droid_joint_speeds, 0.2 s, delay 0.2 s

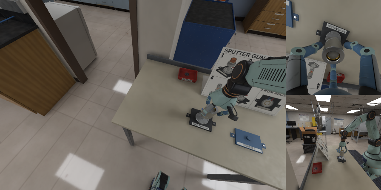R joints -14 16 106 -3 49 -76, 433 108 124, 0 0 -100, -2 100 0, 65, tips 0 -41 147, 35 20 146, -35 20 146. Torso joints 252. Base. Camera 34 249 638, 47 30 -83, 54 -84 0

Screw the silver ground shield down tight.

[0.01, 0.01, -0.01, 0.01, 0.02, -1.17, 0.54, 0.000, 0.000, 0.000, 0.000, 0.000, 0.000, 0.000, 0.000, 0.000, 0.000, 0.000, 0.000, 0.00]
